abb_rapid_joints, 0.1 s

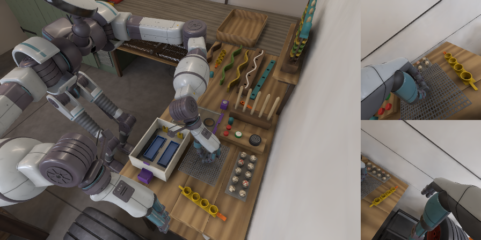R joints 134 74 -82 100 -100 74 -154, 751 -484 285, -1 0 -100, 100 0 -1, 119, tips 21 -14 152, 30 130 154, 6 130 155. L joints 124 14 -96 90 54 -76 80, 817 -147 82, 0 0 -100, -100 4 0, 6, tips 21 -44 153, 33 -71 154, 8 -70 154. Torso joints 354. Base. Camera 930 -586 880, -29 56 -78, 90 44 -2
T_ROB_R: MoveAbsJ [133.5,74.4,-82.3,100.2,-100.1,74.5,-153.6], vmax, fine, tool0;
T_ROB_R: g_MoveTo 119.0;
T_ROB_R: Set_thumb [21.3,-13.6,151.9];
T_ROB_R: Set_index [29.9,129.6,153.6];
T_ROB_R: Set_middle [5.8,130.3,154.5];
T_ROB_L: MoveAbsJ [123.9,14.4,-95.6,90.5,54.4,-76.1,80.2], vmax, fine, tool0;
T_ROB_L: g_MoveTo 6.4;
T_ROB_L: Set_thumb [21.3,-43.9,152.5];
T_ROB_L: Set_index [33.0,-71.0,153.8];
T_ROB_L: Set_middle [8.2,-70.4,154.0];
Set_torso [354.1];
Set_base [0.0,0.0,0.0];

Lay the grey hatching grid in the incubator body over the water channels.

T_ROB_R: MoveAbsJ [133.6,74.5,-82.3,100.2,-100.1,74.5,-153.6], vmax, fine, tool0;
T_ROB_R: Set_thumb [21.2,-13.5,151.9];
T_ROB_L: MoveAbsJ [127.1,14.4,-94.0,92.5,57.2,-79.3,80.2], vmax, fine, tool0;
T_ROB_L: g_MoveTo 0.0;
T_ROB_L: Set_thumb [23.4,-64.3,145.4];
T_ROB_L: Set_index [31.4,-61.2,150.0];
T_ROB_L: Set_middle [8.0,-61.4,148.9];
Set_torso [353.0];
Set_base [-0.2,-0.1,0.0];
